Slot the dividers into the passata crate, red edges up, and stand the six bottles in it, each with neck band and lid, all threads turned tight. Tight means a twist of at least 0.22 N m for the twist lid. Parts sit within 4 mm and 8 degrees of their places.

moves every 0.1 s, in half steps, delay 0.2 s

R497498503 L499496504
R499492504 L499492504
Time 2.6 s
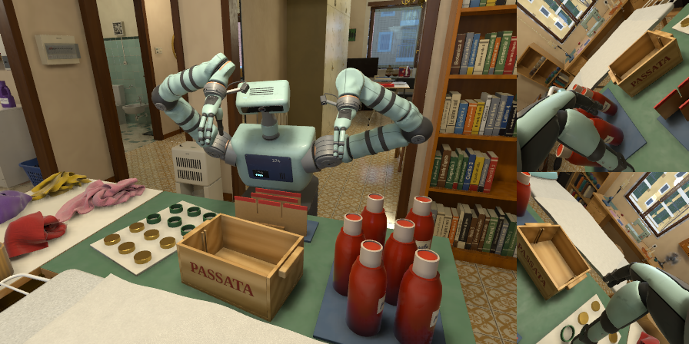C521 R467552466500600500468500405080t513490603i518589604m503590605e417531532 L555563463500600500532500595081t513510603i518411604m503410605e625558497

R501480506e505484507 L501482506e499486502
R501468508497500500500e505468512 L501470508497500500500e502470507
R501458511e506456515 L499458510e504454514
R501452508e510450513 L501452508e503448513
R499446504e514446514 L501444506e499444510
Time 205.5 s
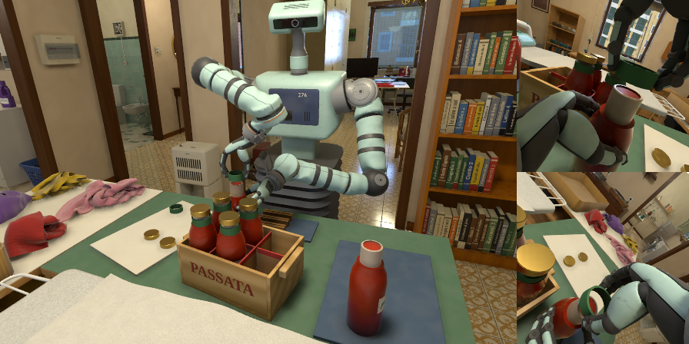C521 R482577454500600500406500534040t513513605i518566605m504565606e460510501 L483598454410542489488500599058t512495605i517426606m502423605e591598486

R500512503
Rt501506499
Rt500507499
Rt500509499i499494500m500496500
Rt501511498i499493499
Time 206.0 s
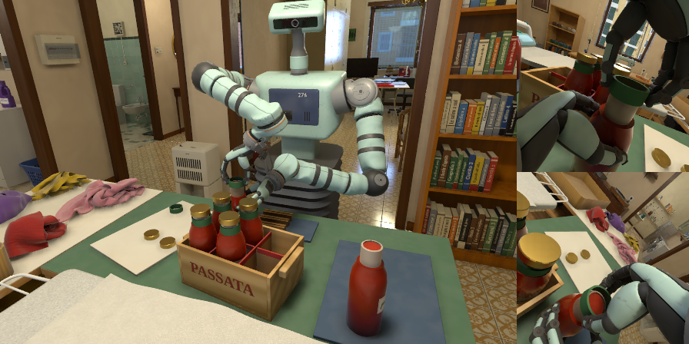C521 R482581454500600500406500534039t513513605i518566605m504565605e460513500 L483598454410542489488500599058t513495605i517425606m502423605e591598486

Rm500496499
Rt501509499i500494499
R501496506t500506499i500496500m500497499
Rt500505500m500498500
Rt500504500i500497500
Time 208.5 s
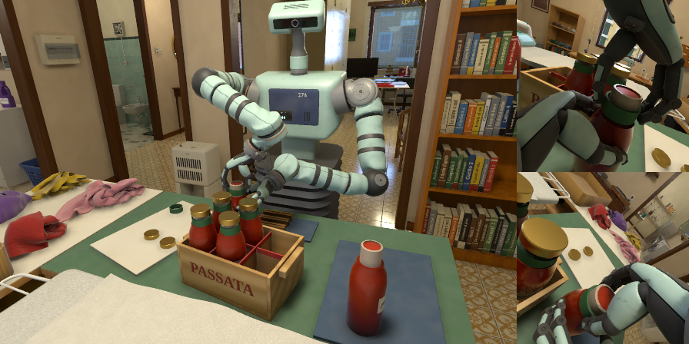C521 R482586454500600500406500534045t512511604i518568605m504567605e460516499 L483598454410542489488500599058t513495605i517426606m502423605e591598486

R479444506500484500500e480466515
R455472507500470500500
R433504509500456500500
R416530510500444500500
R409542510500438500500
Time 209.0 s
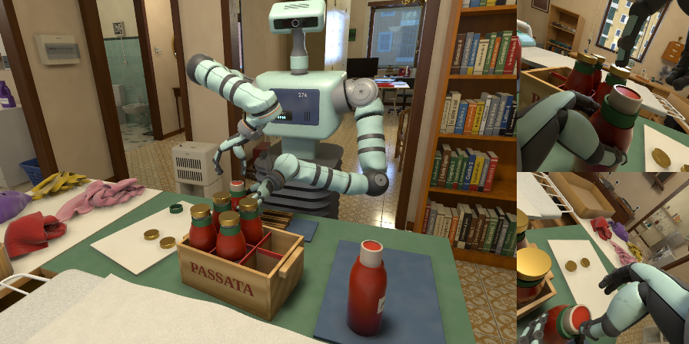C521 R477574454500600500402500522054t512506604i518573605m504572605e454507504 L483598454410542489488500599058t512495605i517426606m502423605e591598486

R407546511500436500500
R409548513499436502500
R409548513499436502500e411540572
R409548513500436500500e419542578 Le497502497
R407548511500436500500
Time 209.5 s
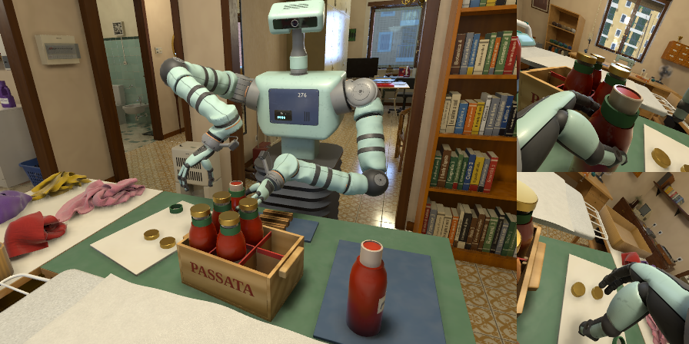C521 R452586457500600500407500464054t512506604i518573605m504572605e430510518 L482598454410542489488500599058t512495605i517426606m502423605e591598486

R406546510499436502500
R407550511497436500500 L503496503
R414552509498442499500
R424556507498450499500
R445554504497462500500
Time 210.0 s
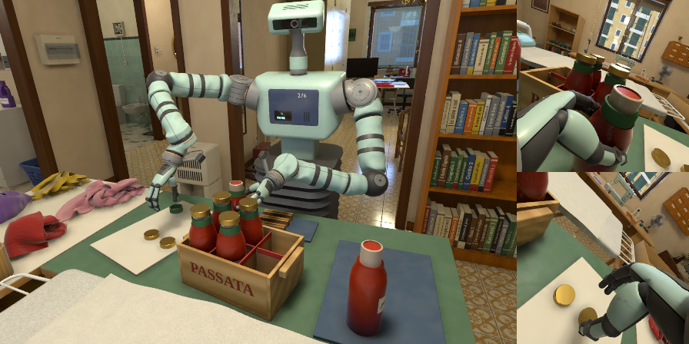C521 R426600459500600501446500416054t512506604i518573605m504572605e412521540 L482598454410542489488500599058t512495605i517425606m503423605e591598486

R473546501499480502500
R493530502500494500500
R502510501
hold
hold
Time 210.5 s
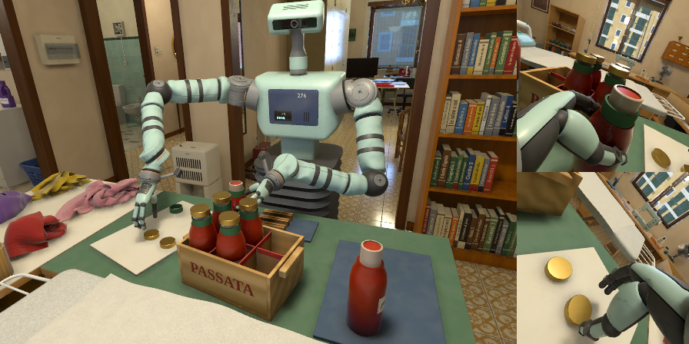C521 R413614460500600500473500404054t512506604i518573605m504572605e410528544 L482598454410542489488500599059t512495605i517425606m503423605e591598486

hold
Lt506463492
R503496500
R506494499
hold
hold
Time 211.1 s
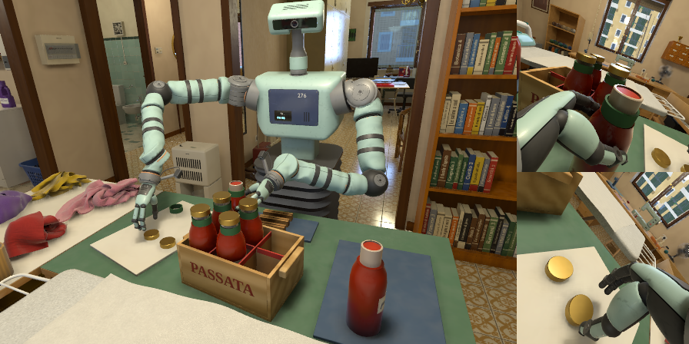C521 R413615460500600500472500404054t512506604i518573605m504572605e410529543 L482598454410542489488500599059t512495605i517425606m503423605e591598486

hold
R502518501
R503540503
R503544503
R502538501
R503520503
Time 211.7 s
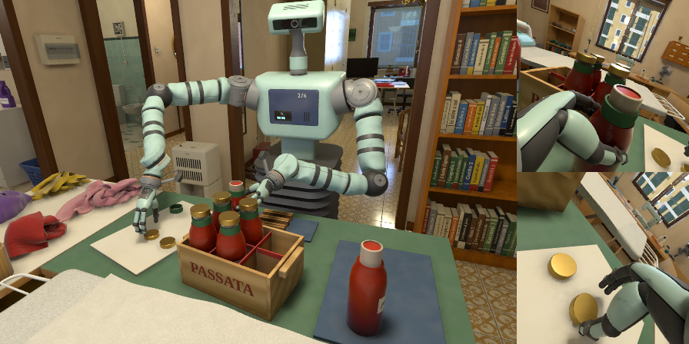C521 R413619460500600500472500404054t512506604i518573605m504572605e410532542 L482598454410542489488500599058t513495605i517425606m503423605e591598486

R506504502
hold
hold
Rt500504500i500497500m500497500
Rt500509500i500491500m500492500
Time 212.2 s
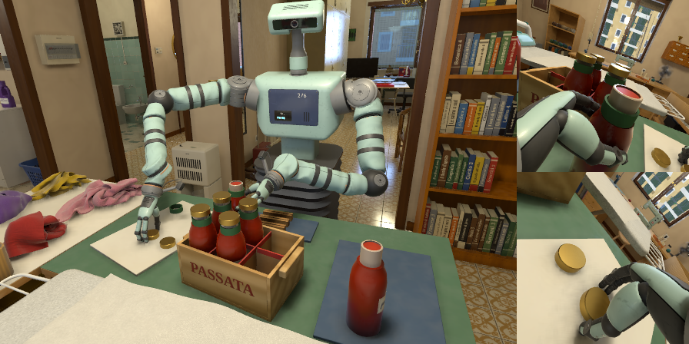C521 R413625460500600500472500404054t512506604i518573605m503572605e411536541 L482598454410542489488500599058t513495605i517426606m503423605e591598486

R503496503500498500500t500513500i500488500m500488500
Rt500511500i500489500m500488500
Rt501514498i499492499m500498499
Rt503530492i499484496m500494498
R502498501t504536488i499480494m500492497
Rt503528492i499483496m501493498
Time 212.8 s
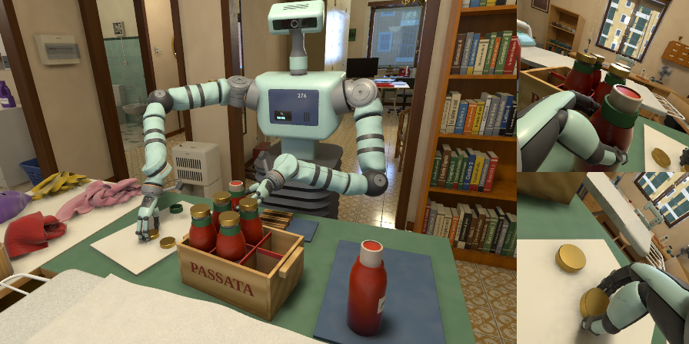C521 R413625460500600500473500404039t512512605i518564606m503564606e411536541 L482598454410542489488500599058t513495605i517426606m503423605e591598486

Rt503531490i499478494m501488497
R503494503t503535487i499475493m501486496
R503478503t503531490i499478494m500488497
R503454503499502502500t502529491i498479495
R506426502
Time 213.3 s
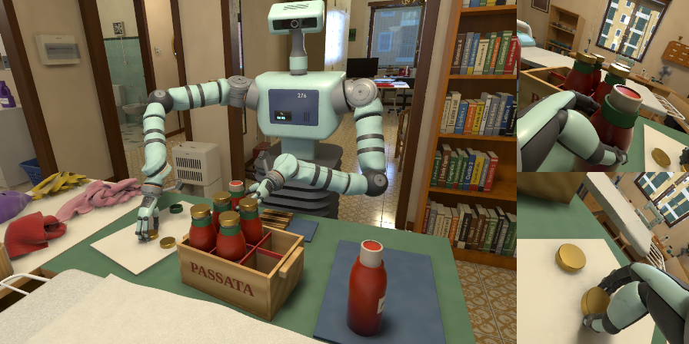C521 R413625460500600500473500404037t513515605i519565605m503566605e411536541 L482598454410542489488500599058t513495605i517425606m503423605e591598486

R510404501500500500500
R523390501t503533489i499477494m501487497
R540386499t504537486i499474492m501486496
R564400496t504540483i499472491m501485496e511442499
R585420495500498500500m501485495e517452483
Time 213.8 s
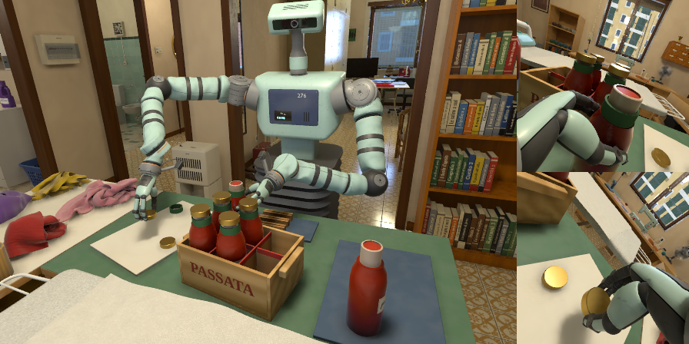C521 R415604460500600499472499404037t512515605i518565605m503565605e409523546 L482598454410542489488500599058t513495605i517426606m503423605e591598486

R603440492500496500500e519468471
R614458491e523482457
R620462491501496498500e531478448
R621464492t506538485i497474492
R620462493500498500500t506536486i496475492m500485496
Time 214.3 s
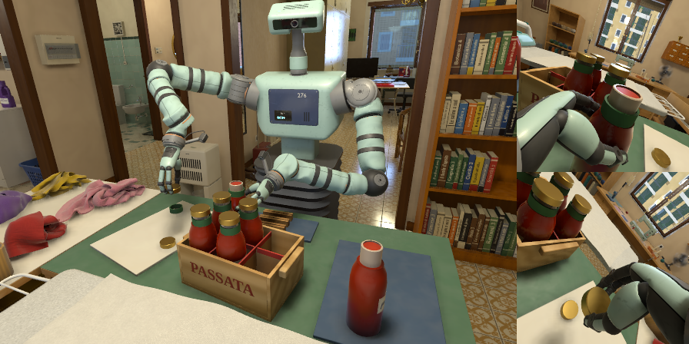C521 R439585458499600499474499403037t511516604i520564605m504566605e413511541 L482598454410542489488500599058t513495605i517426606m503423605e591598486

R617462491500496500500t505533488i496477493m500486496
R609466492t505532489i497478494m500487497
R595470496500498500500t503531490m501488497
R571478496t503534487i500476493
R545484499498498499500t502535487
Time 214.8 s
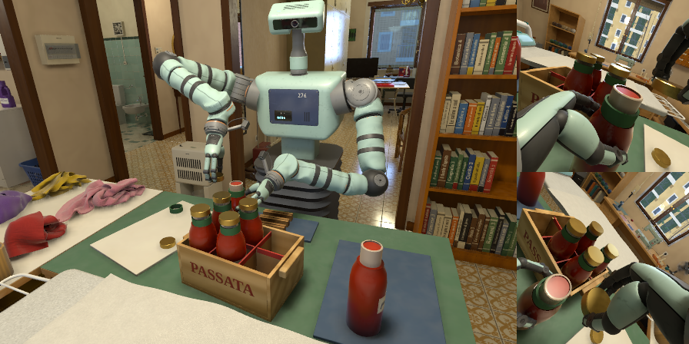C521 R471576455500600500477500403037t513515605i517564605m503565605e426504526 L482598454410542489488500599058t513495605i517426606m503423605e591598486

R523490501t502532489i500478494
Rt501528492i499481495m500490497
hold
hold
Rt502529491m501490497
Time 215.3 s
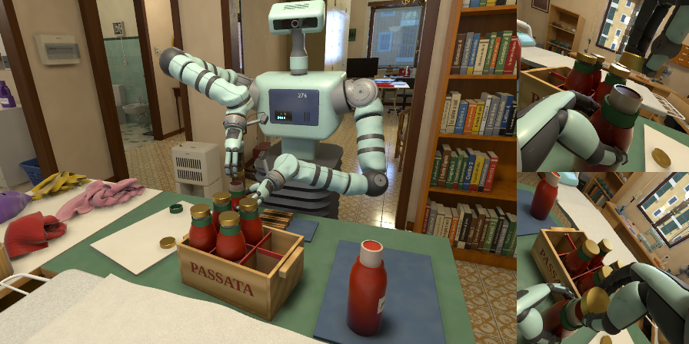C521 R482573454500600500478499403037t513515605i519564605m503565605e432502520 L482598454410542489488500599058t513495605i517426606m503423605e591598486

Rt502530491i499480495
hold
R499496504
hold
R502498504
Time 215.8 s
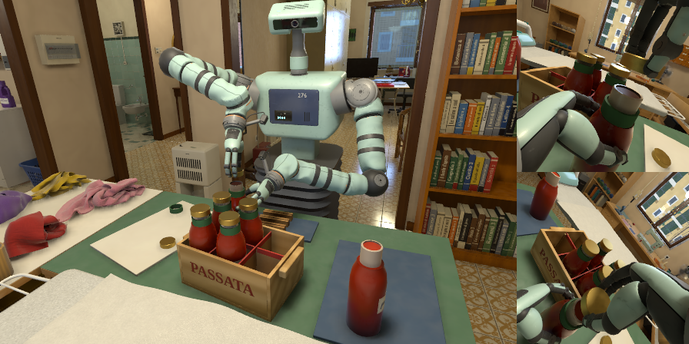C521 R481573454500600500478500403037t513514605i518564605m503565605e432502520 L482598454410542489488500599058t513495605i517426606m503423605e591598486

hold
hold
R503512503
R505528504
R505528504
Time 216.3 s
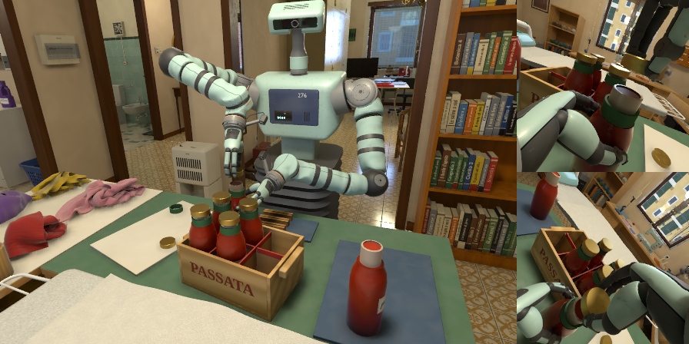C521 R481573454500600499478499403037t513514605i518564605m503565605e431502520 L482598454410542489488500599058t513495605i517426606m503423605e591598486

R503522503
R503516503
R503512503
R500506503
R500500503
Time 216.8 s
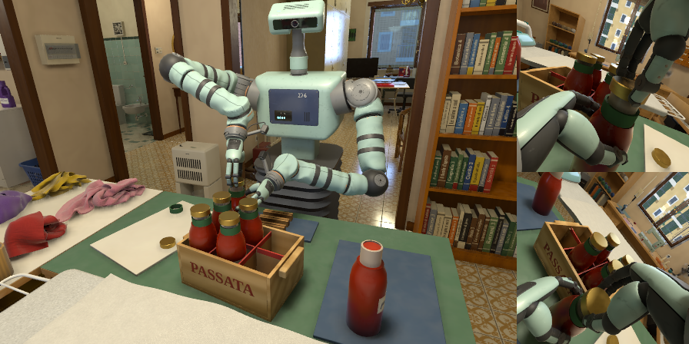C521 R482581454500600500478500402037t513514605i518564605m503565605e432506518 L482598454410542489488500599058t513495605i517426606m503423605e591598486

hold
hold
R500498503500524500500
R502498501500550500500
R504498501502574501500t503534489i498478494m501488497
R504498501502594501500t504537486i498475492m501486496
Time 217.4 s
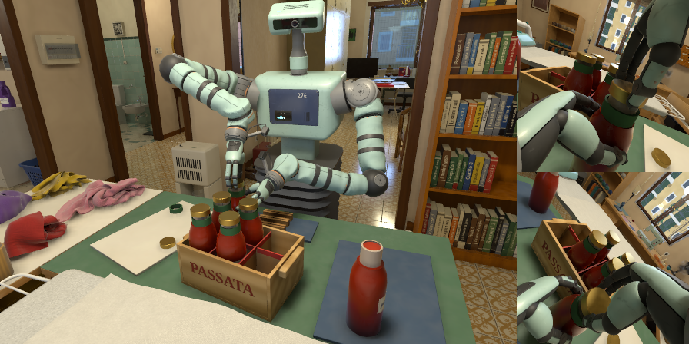C521 R482581454500600499471499404037t512515604i518564605m503565605e433507517 L482598454410542489488500599058t513495605i517426606m503423605e591598486

R503498500500606500500t505540483i499473491m500485496
R502498501500608500500
R500498503500608500500i499473491
R500498503500608500500m501484495
R500498503500606500500
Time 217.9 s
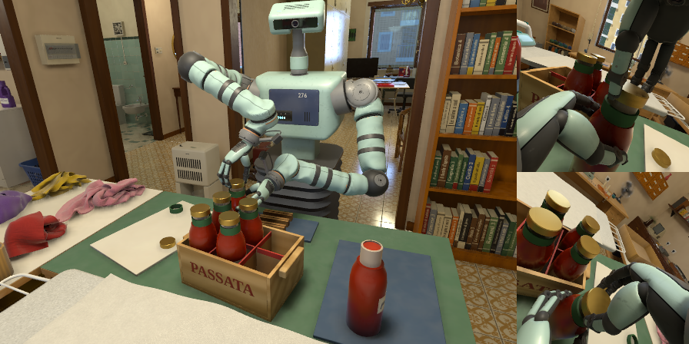C521 R482581453500600500408500461037t512515604i520564605m503565605e451506505 L483598454410542489488500599058t513495605i517426606m503423605e591598486

R500498503500606500500t505538484m501485495e543542476
R499498504500606500500t505537485i497475492m500485496
R499498504500604500500
R499500504500604500500t506536486m500486496
R499500504500606500500
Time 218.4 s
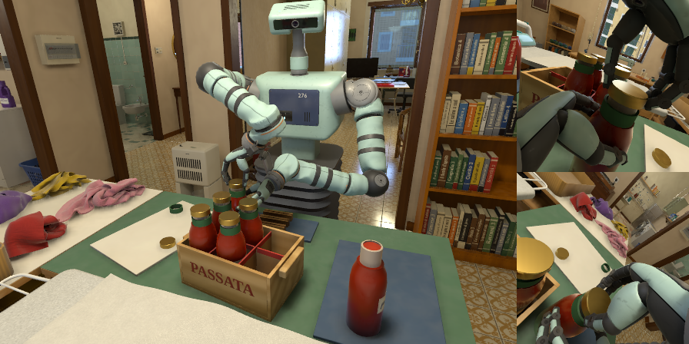C521 R482582453500600500420500560037t511515604i519564605m504566605e464514498 L483598454410542489488500599058t512495605i517426606m503423605e591598486

R498500506498606499500
R496500505498606499500
R496500505500606500500e439554514
R498500506500604500500t504537485m501486496
R498500506497606500500
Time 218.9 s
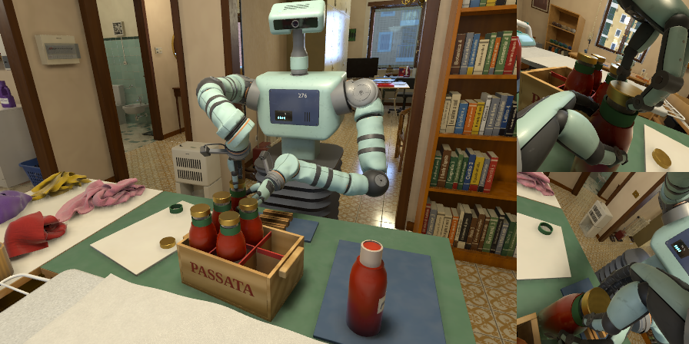C521 R482582454500600501509499600037t513515604i517564605m503565605e461525498 L483598454410542489488500599058t513495605i517425605m503423605e591598486

R499500504497608500500 Lt504464492m501514499
R499500504498608499500
R500500503498606499500e438590562
R502500501497602500500
R502498501497596500500
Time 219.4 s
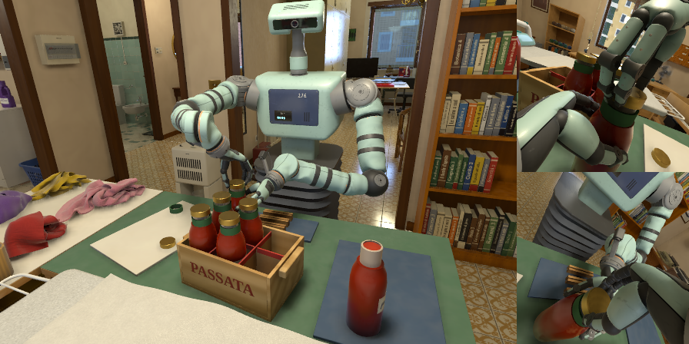C521 R481582454500600501589500545037t513515604i517564605m503565605e439544509 L482598454410542489488500599059t513495605i517425606m503423605e591598486

R502498501496576499500 Lt504463491i500525497m501515498
R500498500496554499500
R501498498497544500500
R501496498497536500500t511538485m500484495e500526516
R500496497496522502500
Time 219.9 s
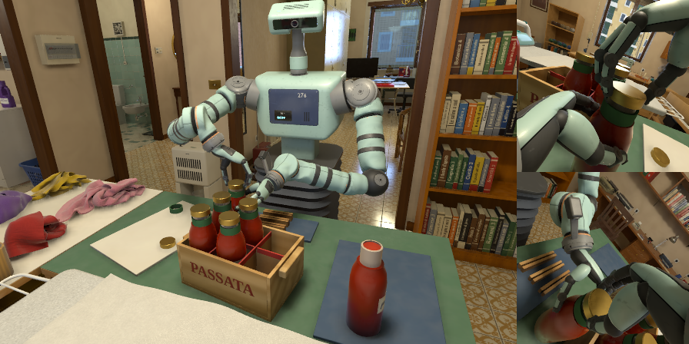C521 R481582455501600501595500469037t506515604i518563605m504566605e430560522 L482598454410542490489500599058t513495605i517425606m503423606e591598485

Rt514538485 Lt504465492i500525497m500515498
Lt503466493i500524497m500514498
Rt516538485 Lt503467494i500523498
Rt512530491i499481495m499488497 Lt503468494
R500496500t504511499i499494499m500496499 Li500522498m501513498
